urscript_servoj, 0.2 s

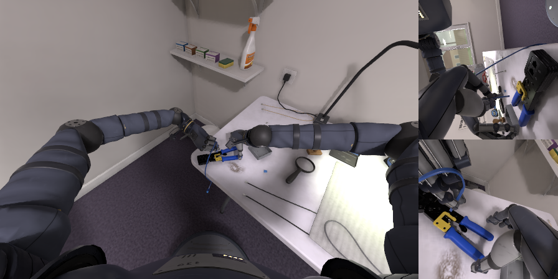R joints 86 41 -109 112 42 -53 70, 527 -102 794, 1 0 -100, 93 36 0, 85, tips 15 -4 125, 21 93 128, 4 98 125, -13 99 122, -27 98 106. L joints 76 27 -100 71 -23 70 13, 503 -14 831, 13 -83 -54, 97 23 -12, 0, tips 15 -41 124, 16 -53 125, 6 -45 64, -10 -43 56, -22 -42 51. Torso joints 615. Base. Head 2 50. Camera 127 3 1322, 65 3 -76, 4 -100 0
servoj([1.5088, 0.7147, -1.9080, 1.9533, 0.7287, -0.9205, 1.2299]) # right
rq_move(29) # right
set_thumb([0.015, -0.004, 0.125]) # right
set_index([0.021, 0.093, 0.128]) # right
set_middle([0.004, 0.098, 0.125]) # right
set_ring([-0.013, 0.099, 0.122]) # right
set_little([-0.027, 0.098, 0.106]) # right
servoj([1.3270, 0.4790, -1.7370, 1.2351, -0.3990, 1.2191, 0.2289]) # left
rq_move(255) # left
set_thumb([0.015, -0.041, 0.124]) # left
set_index([0.016, -0.053, 0.125]) # left
set_middle([0.006, -0.045, 0.064]) # left
set_ring([-0.010, -0.043, 0.056]) # left
set_little([-0.022, -0.042, 0.051]) # left
set_torso([0.615])
set_base([0.000, 0.000, 0.0000])
set_head([0.0415, 0.8652])

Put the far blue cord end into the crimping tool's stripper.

servoj([1.4831, 0.7028, -1.9330, 1.9276, 0.6873, -0.8832, 1.2420]) # right
rq_move(27) # right
set_thumb([0.015, -0.005, 0.124]) # right
set_index([0.021, 0.098, 0.126]) # right
set_little([-0.028, 0.099, 0.105]) # right
servoj([1.2948, 0.4608, -1.7340, 1.1928, -0.3876, 1.2408, 0.2099]) # left
set_thumb([0.016, -0.051, 0.121]) # left
set_index([0.018, -0.044, 0.122]) # left
set_middle([0.006, -0.045, 0.063]) # left
set_ring([-0.010, -0.042, 0.056]) # left
set_base([0.000, 0.000, -0.0003])
